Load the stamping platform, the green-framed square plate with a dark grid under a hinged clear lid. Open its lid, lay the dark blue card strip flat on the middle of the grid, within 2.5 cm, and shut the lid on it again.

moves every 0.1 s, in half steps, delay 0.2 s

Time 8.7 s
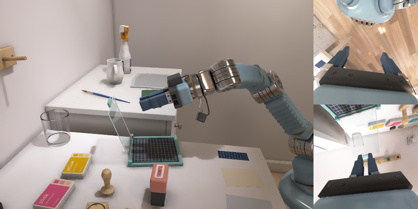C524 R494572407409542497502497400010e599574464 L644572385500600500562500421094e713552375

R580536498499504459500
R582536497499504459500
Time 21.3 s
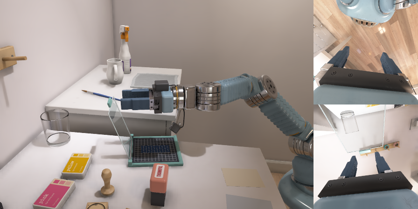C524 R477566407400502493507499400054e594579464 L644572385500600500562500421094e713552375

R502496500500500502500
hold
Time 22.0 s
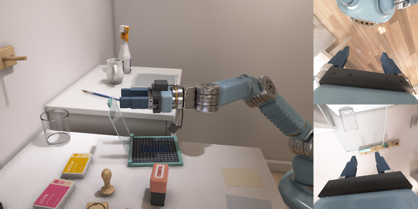C524 R476565407400500493507500400054e593580463 L644572385500600500562500421094e713552375

R469494497
R475494498
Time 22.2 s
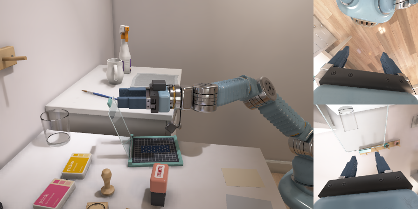C524 R473565407400500493507500400054e591583460 L644572385500600500562500421094e713552375

R485494499
R496494499
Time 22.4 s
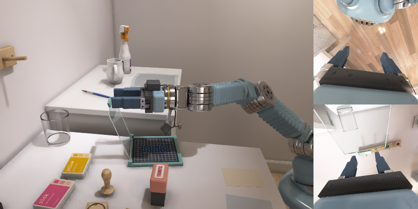C524 R470565406400500493507500400054e589585457 L644572385500600500562500421094e713552375

R500496500
hold
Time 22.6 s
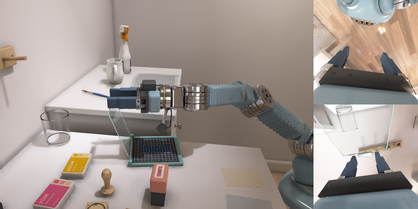C524 R468565406400500493507500400054e589586456 L644572385500600500562500421094e713552375

R502496500500500500482
hold
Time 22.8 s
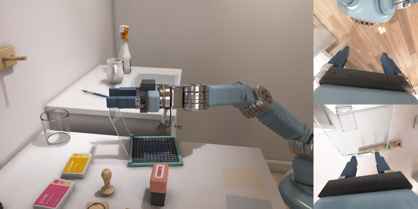C524 R468565406400500493507500400054e589586456 L644572385500600500562500421094e713552375

hold
hold
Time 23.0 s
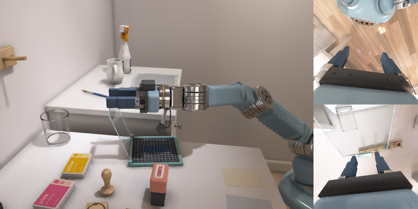C524 R468565406400500493507500400040e589587456 L644572385500600500562500421094e713552375

hold
R504496501500500500496
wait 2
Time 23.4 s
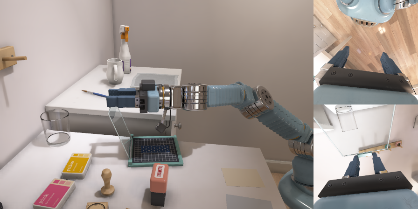C524 R468565406400500493507500400040e589587456 L644572385500600500562500421094e713552375

R502496500
hold
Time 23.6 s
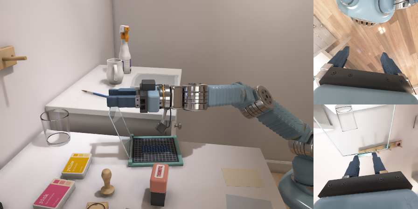C524 R468565406400500493507500400040e589586456 L644572385500600500562500421094e713552375

hold
R518492500501500494500
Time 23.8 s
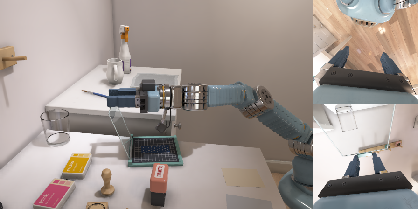C524 R468565406400500493507500400040e589587456 L644572385500600500562500421094e713552375

R533488502501500487500
R548484503500500484505
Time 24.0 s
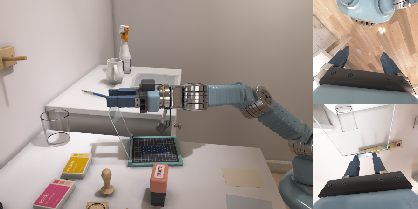C524 R468565406400501493507500400040e589586456 L644572385500600500562500421094e713552375

R557484505500500484500
R569490504502500481500
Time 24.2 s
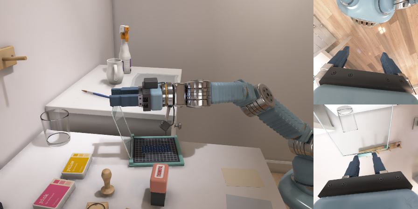C524 R472564406400506493507500400040e591582459 L644572385500600500562500421094e713552375

R578496507501500477500
R579506506500500475500
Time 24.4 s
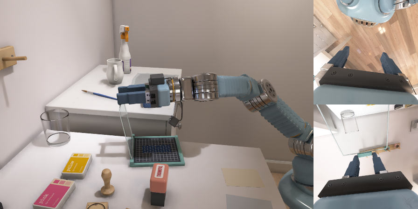C524 R478563407401512493507500400040e595578462 L644572385500600500562500421094e713552375

R581516506502500475500
R581526506502502475500
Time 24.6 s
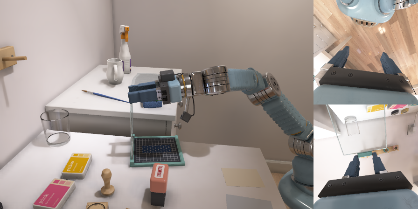C524 R486563407402520493507500400040e599573466 L644572385500600500562500421094e713552375

R577536505502502473500e530478530
R573546505502500473500e525482529
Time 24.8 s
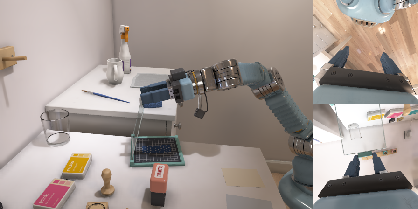C524 R494565408404529493507500400040e603570469 L644572385500600500562500421094e713552375

R567554505502500473500
R559560505502500473500
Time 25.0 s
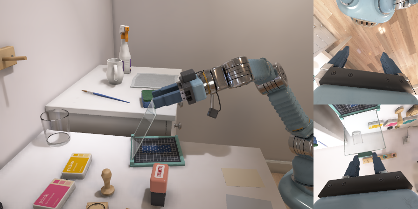C524 R502569408407537494507500400040e606568472 L644572385500600500562500421094e713552375

R552562504502500475500
R542564505501500477500
